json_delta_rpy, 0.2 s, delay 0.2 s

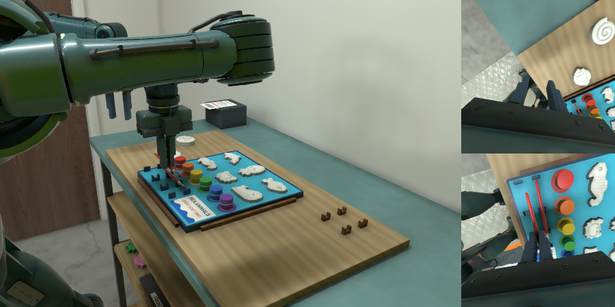R 353 36 91, 0 0 -100, 100 1 0, 6. L 329 311 135, 0 0 -100, 71 -70 0, 35. Base. Camera 71 -711 431, 48 80 -38, 86 -51 1

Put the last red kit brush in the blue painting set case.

{"right": {"position": {"x": -0.2, "y": 1.0, "z": -7.5}, "rotation": {"roll": -0.3, "pitch": 0.0, "yaw": 0.2}, "grip": 0.00}}
